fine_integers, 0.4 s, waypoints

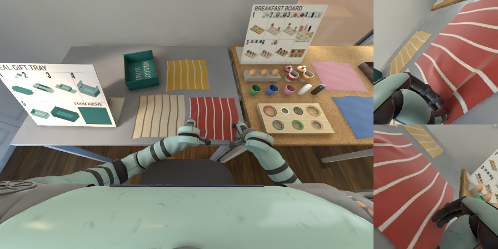R 326 -244 817, 5 0 -100, 100 -8 5, 52, tips 12 7 105, 18 71 106, 3 72 105. L 341 -24 812, 0 0 -100, -100 5 0, 2, tips 13 -33 104, 17 -47 105, 4 -48 105. Base. Head 0 60. Camera 93 -1 1403, 43 0 -90, 0 -100 0
32560,-24403,81703,22760,21104,627,5177,1225,701,10451,1771,7122,10554,331,7154,10527,34062,-2389,81240,-21694,22700,-59,216,1307,-3271,10366,1744,-4689,10485,356,-4804,10456,0,0,0,4,10518

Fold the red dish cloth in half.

32560,-24403,81503,22698,21213,562,5201,1231,699,10452,1785,7211,10559,338,7206,10521,34040,-2412,81079,-21696,22712,-22,0,1603,-5684,9255,1656,-3188,9822,353,-3948,10114,-20,1,-1,1,10517
